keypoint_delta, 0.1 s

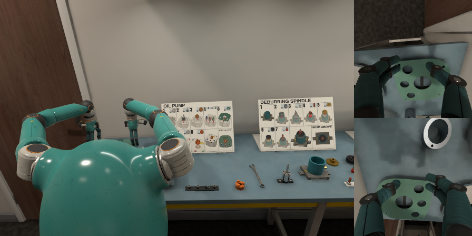R -289 743 1168, 1 100 0, 9 0 -100, 53, tips 0 -35 146, 12 35 147, -12 34 146. L -530 744 1175, 1 100 0, 17 0 99, 53, tips 0 36 146, 12 -35 146, -12 -35 147. Base. Camera 828, -3 46 89, 100 6 0

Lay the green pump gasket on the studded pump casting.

R500513500500500505500500496t500500500i500500500m500500500 L500513500501500504499500496t500500500i500500501m500500500 B500500500
